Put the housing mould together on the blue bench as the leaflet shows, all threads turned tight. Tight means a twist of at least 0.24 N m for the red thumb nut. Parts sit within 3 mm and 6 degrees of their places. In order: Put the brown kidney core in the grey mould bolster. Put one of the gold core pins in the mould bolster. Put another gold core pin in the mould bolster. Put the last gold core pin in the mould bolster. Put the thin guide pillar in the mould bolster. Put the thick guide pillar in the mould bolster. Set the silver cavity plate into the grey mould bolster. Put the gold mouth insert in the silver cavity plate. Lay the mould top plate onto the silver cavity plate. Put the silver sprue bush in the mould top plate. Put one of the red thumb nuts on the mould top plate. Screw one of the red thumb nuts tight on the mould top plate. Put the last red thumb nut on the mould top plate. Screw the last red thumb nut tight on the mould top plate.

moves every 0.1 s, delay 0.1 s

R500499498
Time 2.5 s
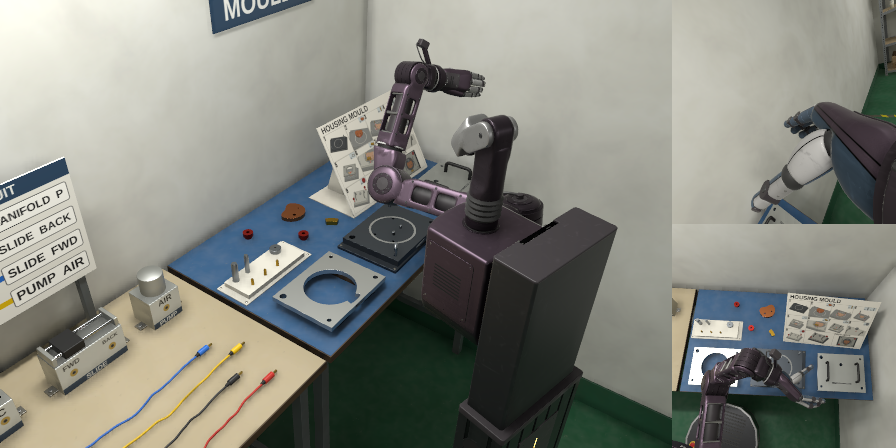C535 R580648620531538587594500467080t513490603i518589604m503590605r489590602l476588586e531688553

R500497498
R500493498e500494500
R500487498e500488500
R500480498e500481500
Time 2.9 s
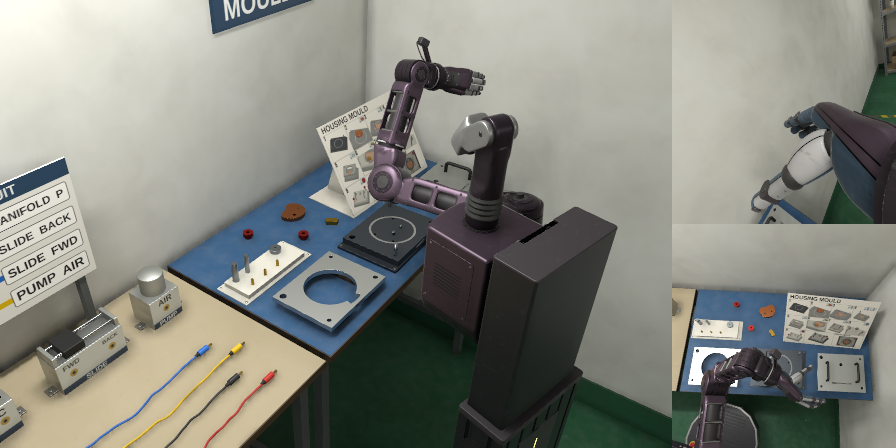C535 R580646620531538587594500467080t513490603i518589604m503590605r489590602l476588586e531687554

R499475498e500476500
R499472498e500473500
R500473498e500475500
R500475498e500476500
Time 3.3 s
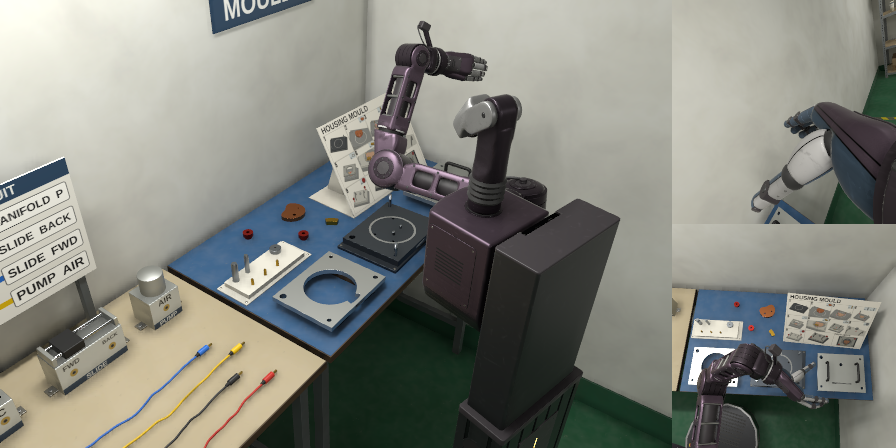C535 R580634620531538587594500467080t513490603i518589604m503590605r489590602l476588586e531675554

R500476498e500477500
R500476498e500478500
R500479498e500481500
R500483498e500484500
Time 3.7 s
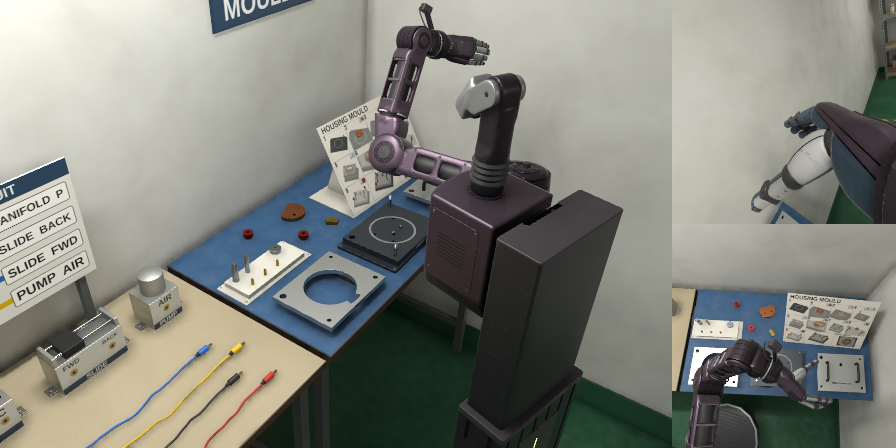C535 R580625620531538587594500467080t513490603i518589604m503590605r489590602l476588586e531666554

R500483498e500484500
R499484498e500484500
R499481498e500482500
R500480498e500481500
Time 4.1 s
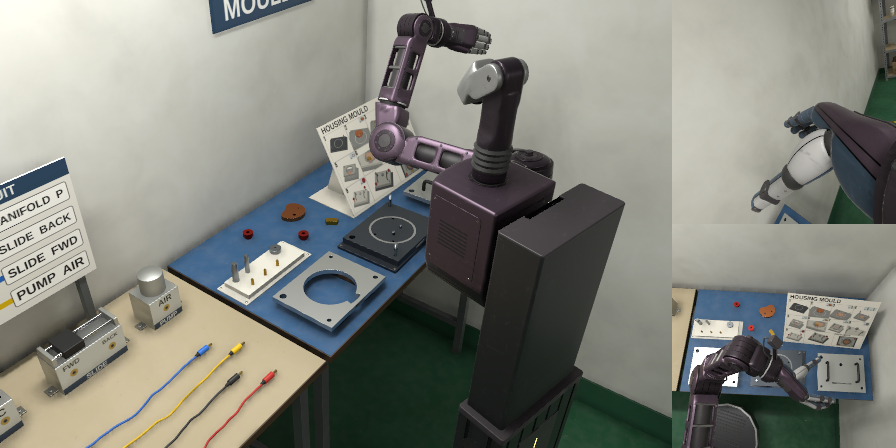C535 R580618620531539587594500467080t513490603i518589604m503590605r489590602l476588586e531659554

R500481498e500482500
R500483498e500483500
R500481498e500482500
R500482498e500482500
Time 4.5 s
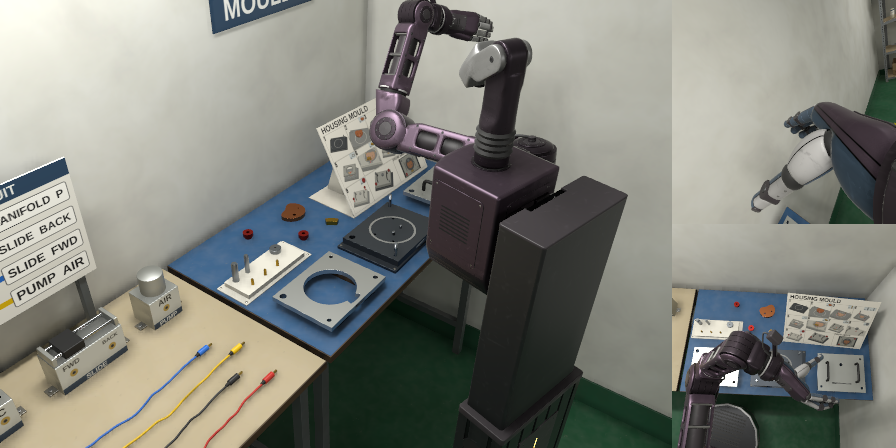C535 R580611620531538587594500467080t513490603i518589604m503590605r489590602l476588586e531651554

R500483498e500484499
R499486498e499486498
R499491498
hold
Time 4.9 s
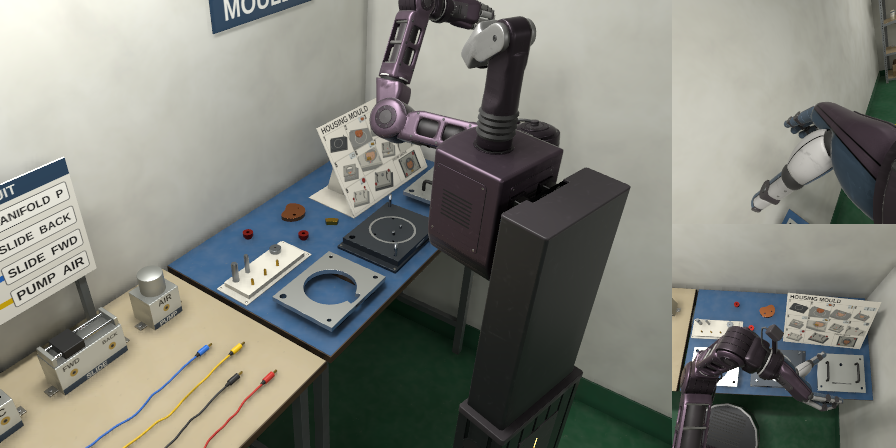C535 R580606620531538587594500467080t513490603i518589604m503590605r489590602l476588586e531646553

hold
hold
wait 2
B502497503
B507490513
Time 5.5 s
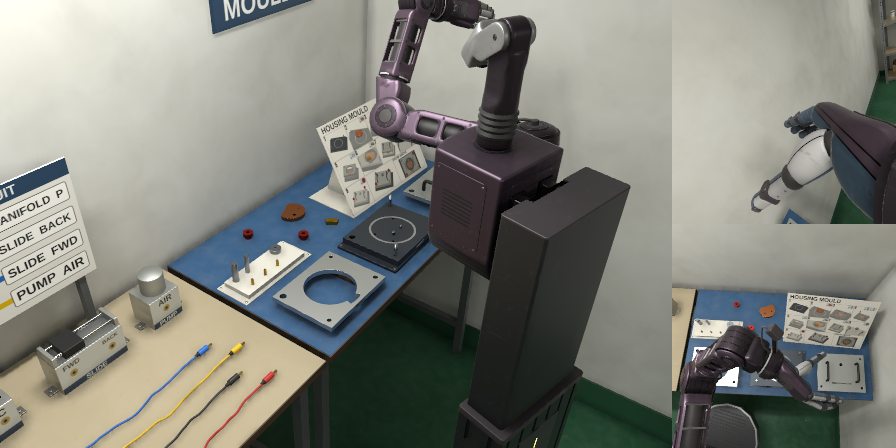C535 R580606620531538587594500467080t513490603i518589604m503590605r489590602l476588586e531646554

B514480526
B522470538
B528461548
B534454558
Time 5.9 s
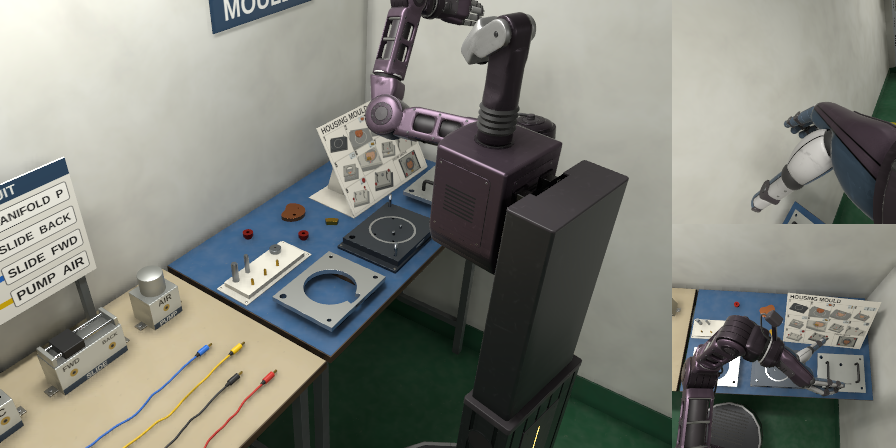C535 R571605629523538589597500475080t513490603i518589604m503590605r489590602l476588586e526646562

B538449565
B541447569
B542446570
B540447568
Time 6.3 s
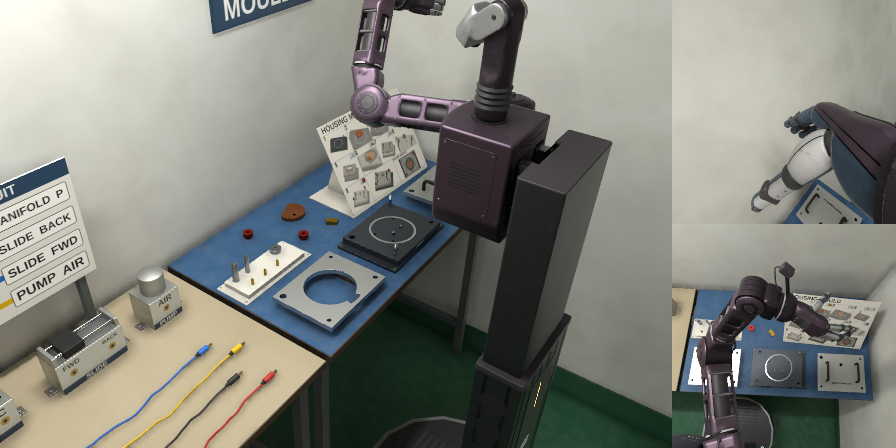C535 R547605653506538592600500493080t513490603i518589604m503590605r489590602l476588586e515646578

B538450564
B533455558
B528463548
B521471537
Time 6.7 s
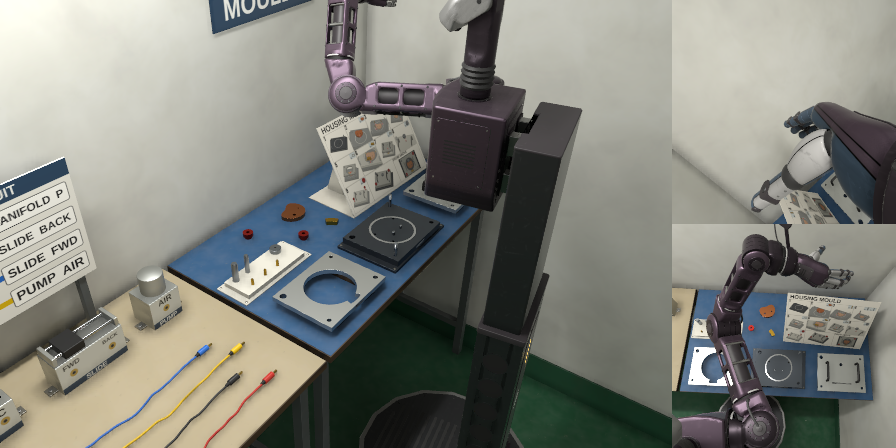C535 R519606671490539592599500511080t513490603i518589604m503590605r489590602l476588586e503646589

B515480525
B507490513
hold
R503498496
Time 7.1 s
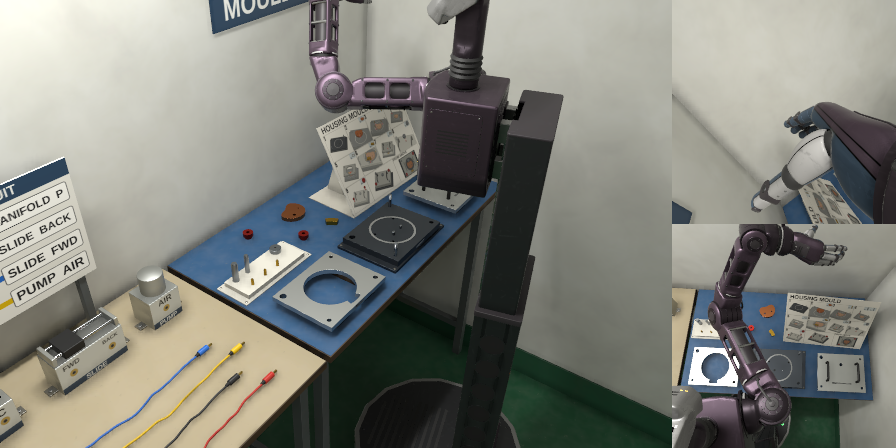C535 R509606675484539591599500517080t513490603i518589604m503590605r489590602l476588586e499646592

hold
hold
hold
hold
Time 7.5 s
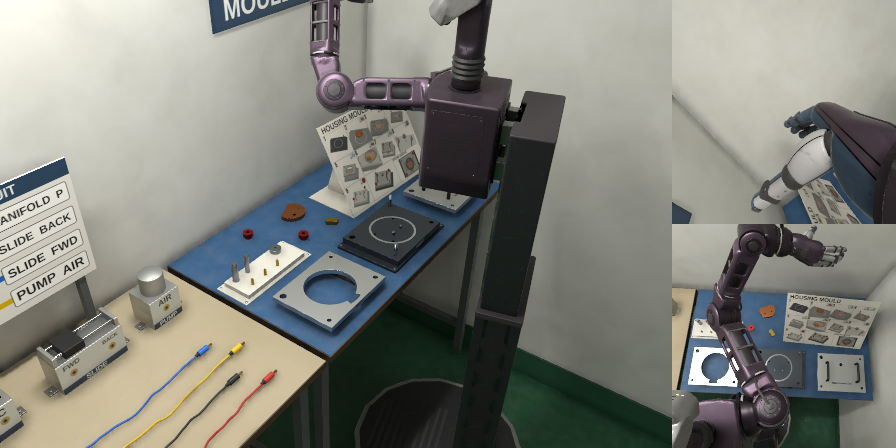C535 R510605674484538591599500517080t513490603i518589604m503590605r489590602l476588586e499646592

hold
hold
hold
R502497500502500500500
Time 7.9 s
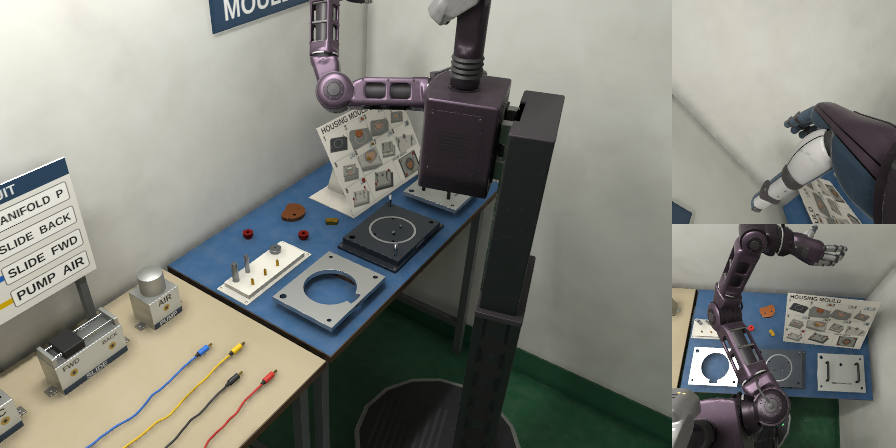C535 R510605674484538591599500517080t513490603i518589604m503590605r489590602l476588586e499646592

R504493503505501499500
R507487506508502498500
R509481508512503497500e503508519
R511475510517503496500e505513525
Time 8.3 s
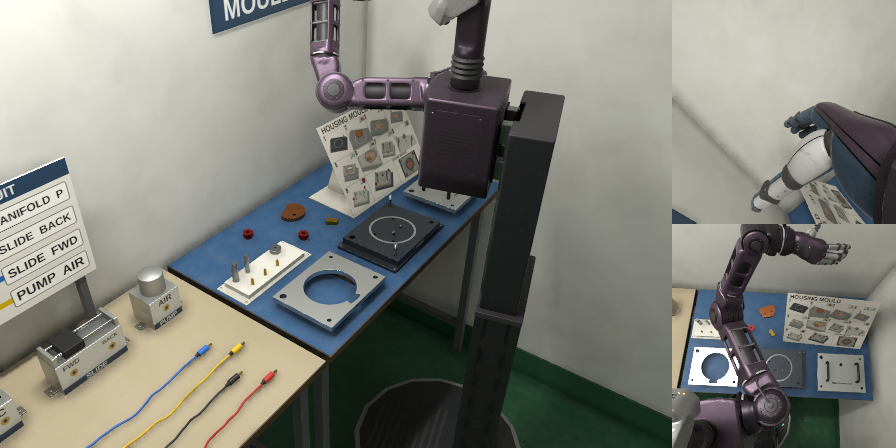C535 R511602676487531594599497515080t513490603i518589604m503590605r489590602l476588586e500647596

R512469510521503494500e507515529
R511463508525503492500e509514532
R508458504528503489500e513517537
R503455498531502486500e517519540
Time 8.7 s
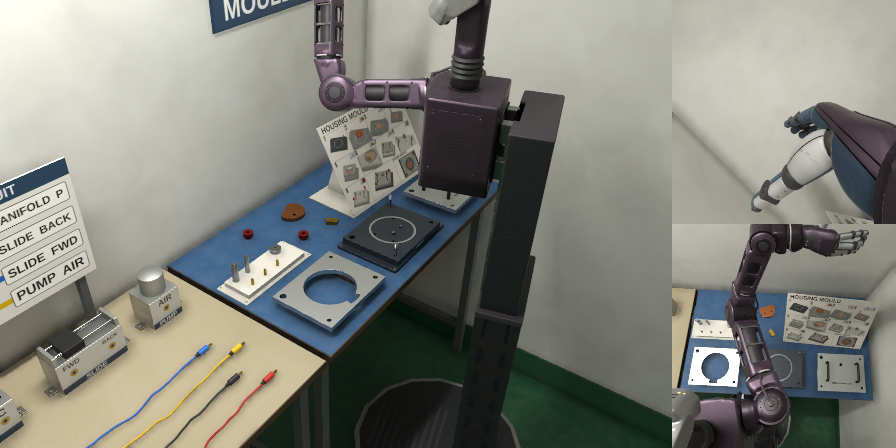C535 R516588681493503600598484508080t513490603i518589604m503590605r489590602l476588586e503653609

R496454492534501482500e522521543
R485456485536499478500e527522544
R472462478538497473500e534523547
R458473472538494469500e541522548
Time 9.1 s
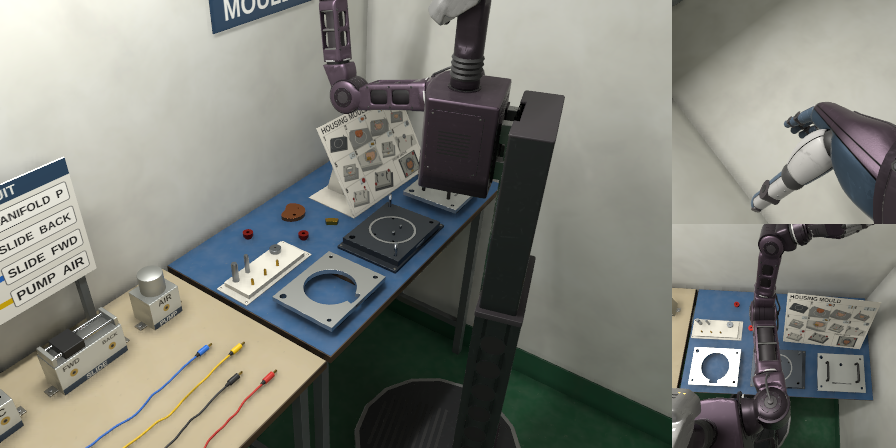C535 R512568678488459591590457493080t513490603i518589604m503590605r489590602l476588586e514662627

R444489468536492464500e547519547
R432510466534490458500e553516546
R424536468531488452500e559513543
R423564473527486447500e564508540
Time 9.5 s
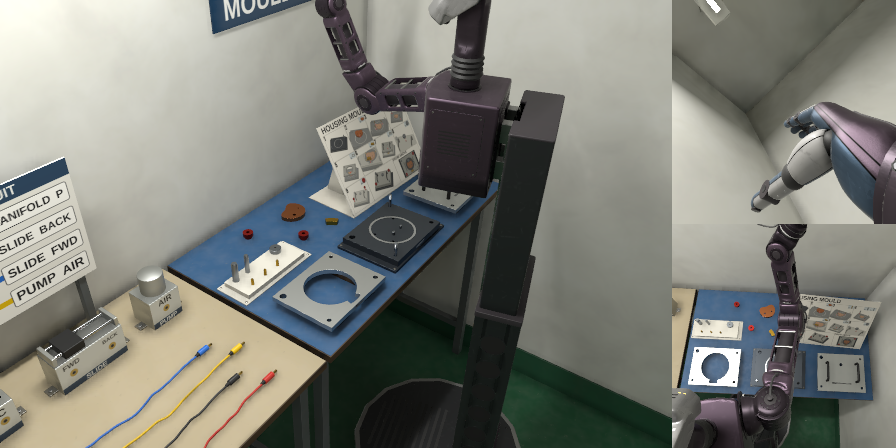C535 R486566665450438560559425472080t513490603i518589604m503590605r489590602l476588586e534668644

R426592479522485443500e566499536
R431614478517481439500e558489530
R440612470511478442500e536479521
R451591460504477451500
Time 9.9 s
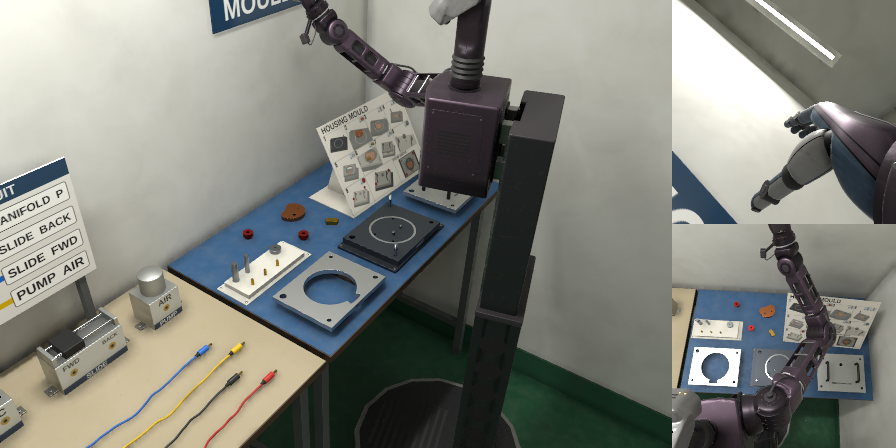C535 R455607655406486530499411455080t513490603i518589604m503590605r489590602l476588586e555665656

R462572456501478457500
R473565460500481459500e489473503
R486562469500485460500e491471503
R498559481500489461500e492472502
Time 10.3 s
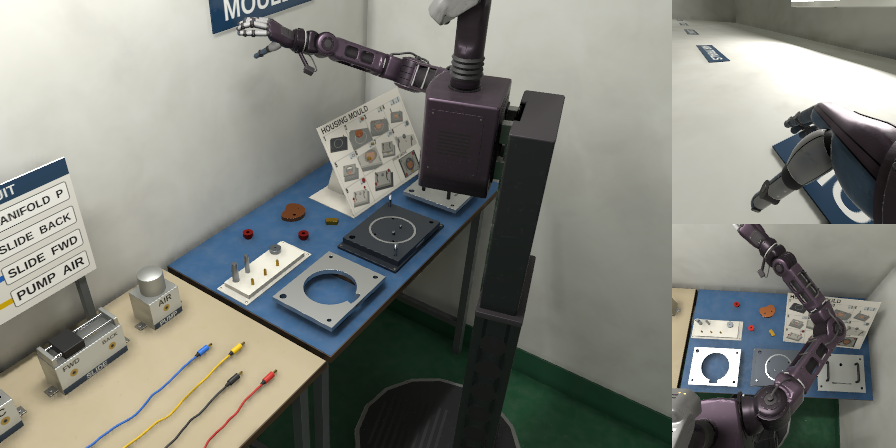C535 R441639639410543503462423448080t513490603i518589604m503590605r489590602l476588586e551655657

R507555490500493462500e493475501
R513550497501496465500e495475501
R518544504501499467500e497476501
R522536509501501470500e498477501
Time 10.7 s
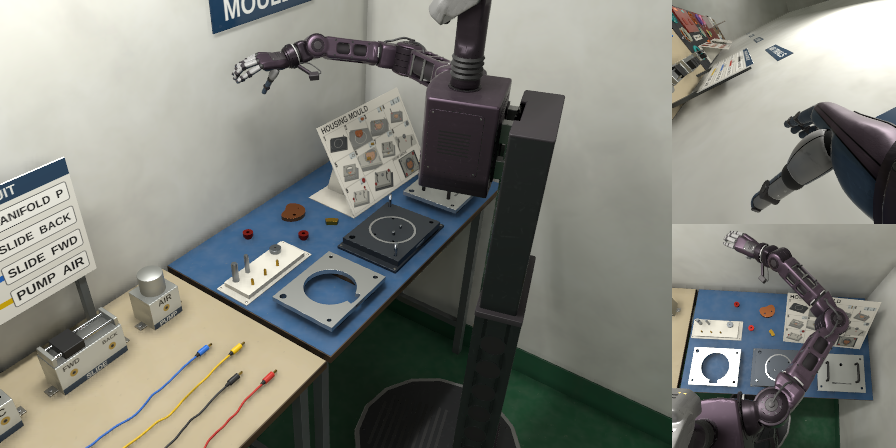C535 R445663636442582496434451443080t513490603i518589604m503590605r489590602l476588586e549645658

R524530513501503472500
R525524515501504475500
R524519515501505478500
R522514514501505482500
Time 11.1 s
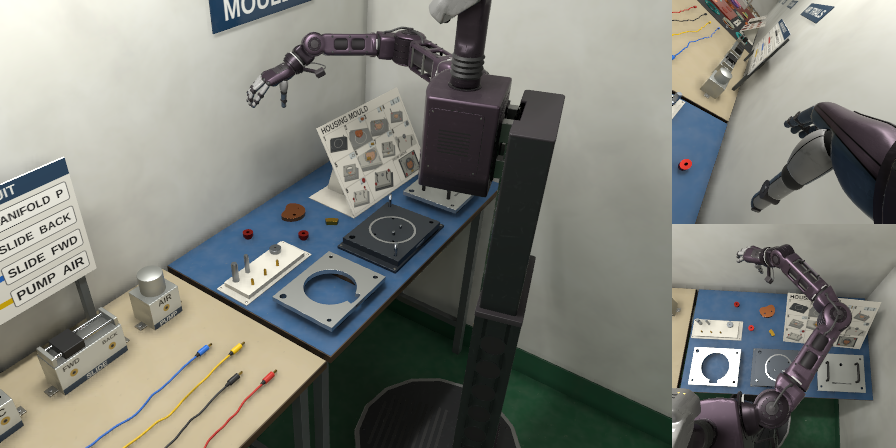C535 R455676642477597498418479447080t513490603i518589604m503590605r489590602l476588586e550640658

R519510512501504485500
R516506509500503488500e501476498
R512504506500503491500
R508500505501503495500
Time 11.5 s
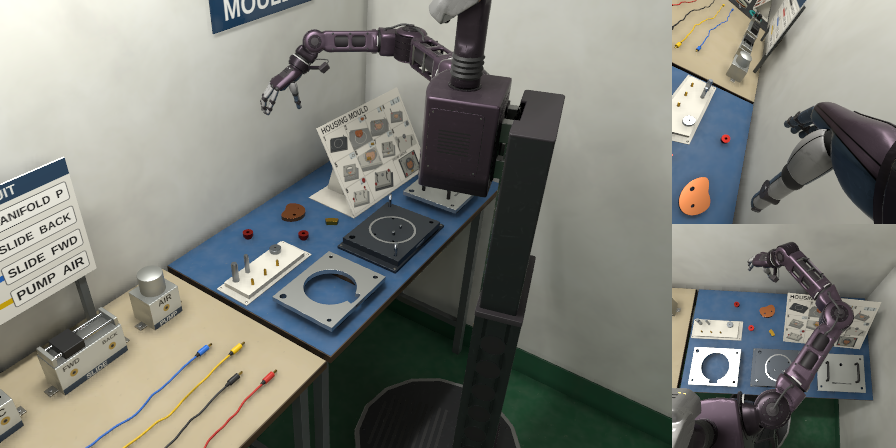C535 R463680647497600499413497451080t513490603i518589604m503590605r489590602l476588586e550633658

R505501501501501497500
hold
hold
R500499498
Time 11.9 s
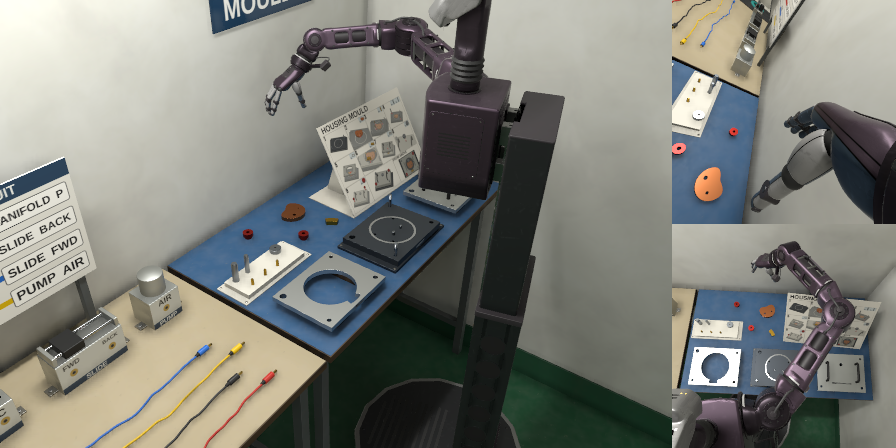C535 R465680648500600500412500453080t513490603i518589604m503590605r489590602l476588586e550633658

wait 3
R501499497
hold
hold
R501499498
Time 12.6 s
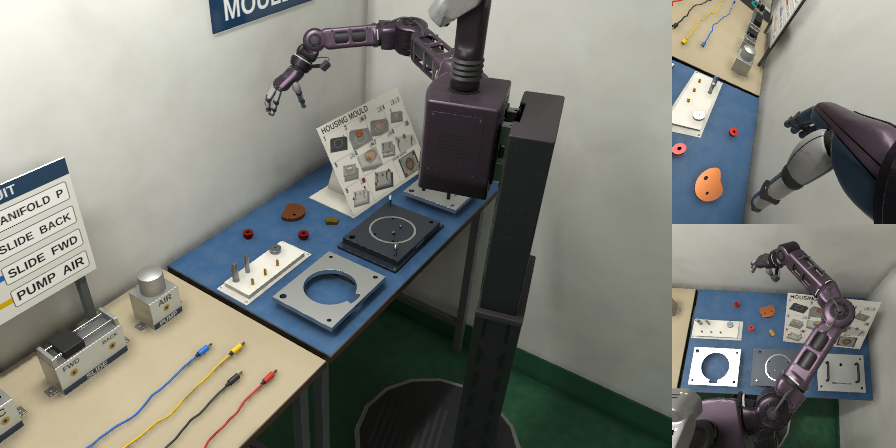C535 R465680647500600500412500453080t513490603i518589604m503590605r489590602l476588586e550633658

hold
Ri501500500r500491501l500498501
Rm501500500r500464495l502480506
Ri502500500m502500500r502446473l505455497
Rr502457456l506449473
Rr502481461l504468460
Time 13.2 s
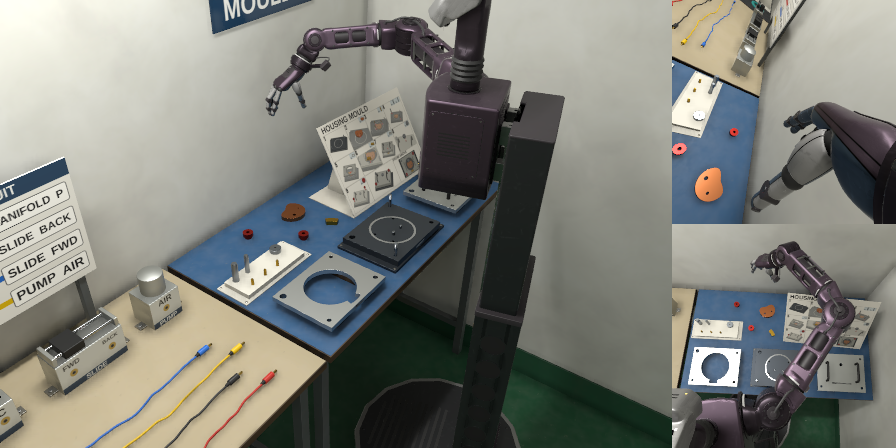C535 R465680647500600500412500453080t513490603i519589604m505590605r490542587l480553589e550633658

Rl501490469
Rr500500494l500500488
Rt500501500i500499500m500499500r500500497l500500496
R501503498500501500500t500505501i500495501m500497500
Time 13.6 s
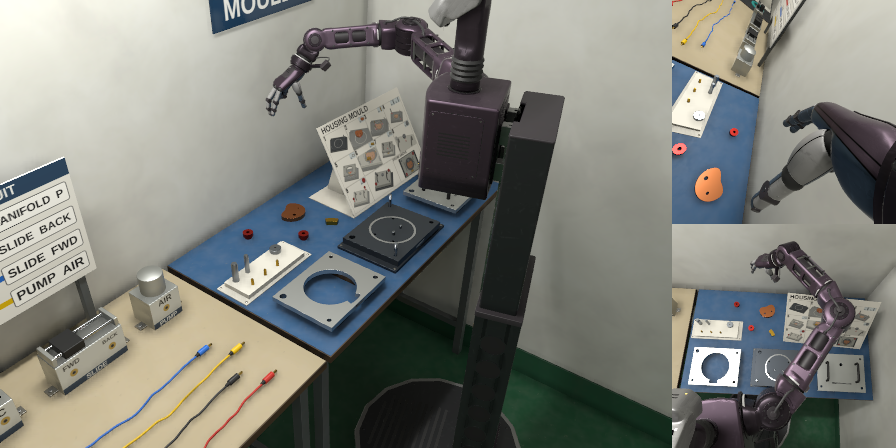C535 R465680647500600500412500453080t513489603i520589604m505590605r491534557l482532552e550633658

R501510499501503500500t500520504i500488503m500489501r500500498l501500498
R502523499501507501500t500502501i500499501m500497500r501500500
R503535499502510501500r500500501
R503546499503513501500r500500501
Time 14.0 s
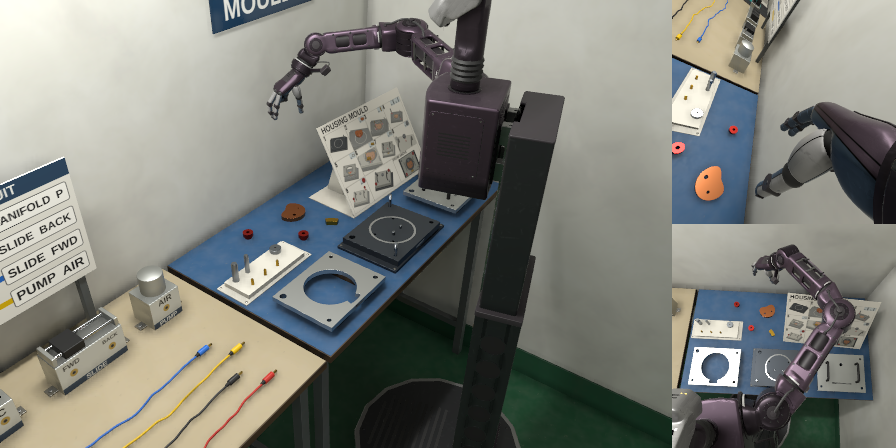C535 R465687647500600501409500459071t513499606i520583606m505583606r492534555l482532550e552635658

R503554500504516501500e500510501
R502558499504517502500e495511499
R502559498505517502500e488514497
R501560497505517501500
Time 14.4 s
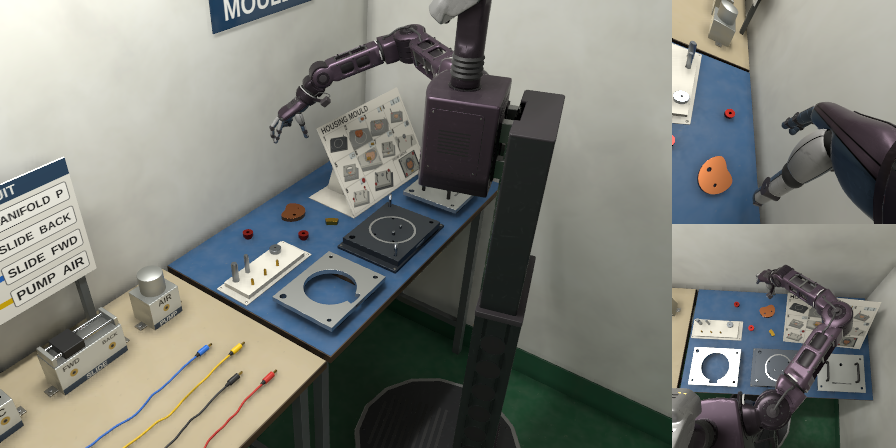C535 R466709648499600506402500480079t513494604i520585606m505585605r492533556l483532550e549641658

R501557497504517501500
R500559498504517501500
R500559499504517501500
R500556499505516500500
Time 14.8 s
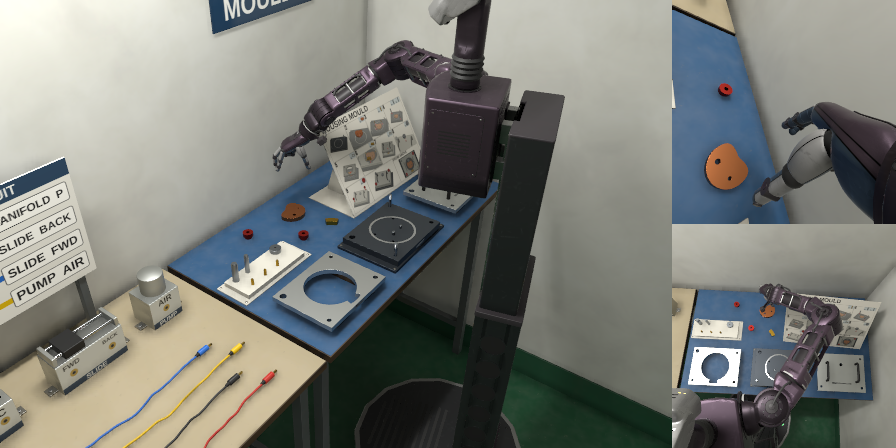C535 R467733648501599512400501503079t513493604i520585606m505585605r492533556l483532550e544656654

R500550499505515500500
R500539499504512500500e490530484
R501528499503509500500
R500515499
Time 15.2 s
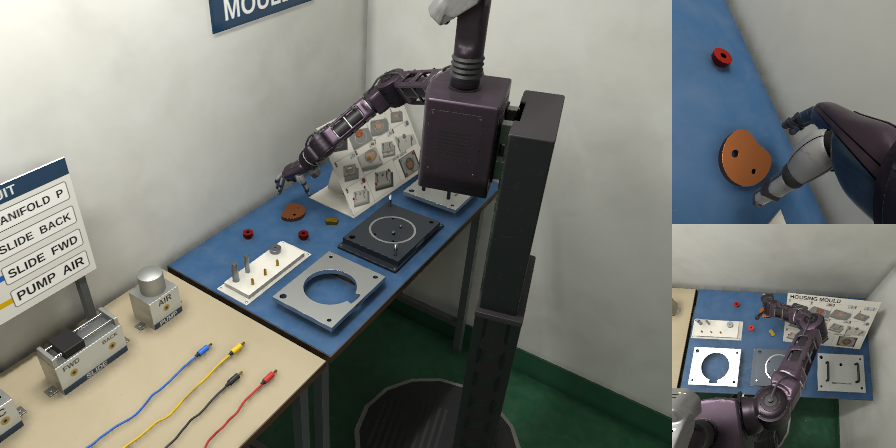C535 R467752648504599516402501522079t513493604i520585606m505585605r492533556l483532550e540669648

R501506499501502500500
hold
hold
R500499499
